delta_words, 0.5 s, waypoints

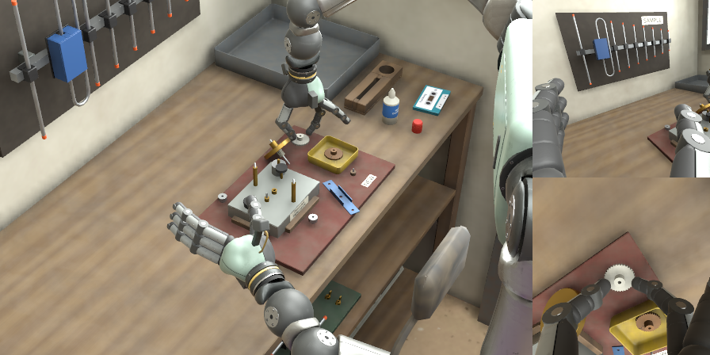R 63 1212 1559, 0 100 -1, 90 0 45, 24, tips 0 -22 145, 23 103 129, 0 20 147, -23 102 129. L -97 1025 1099, -51 -14 85, 81 24 53, 126, tips 0 76 145, 23 -74 147, 0 -74 147, -23 -74 147. Base. Camera 1249, -1 65 76, 100 1 0

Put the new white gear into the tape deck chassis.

R down 5 tipaway 0 close 21t500506499i500500500m500492498r500499501 L right 0 B500500500
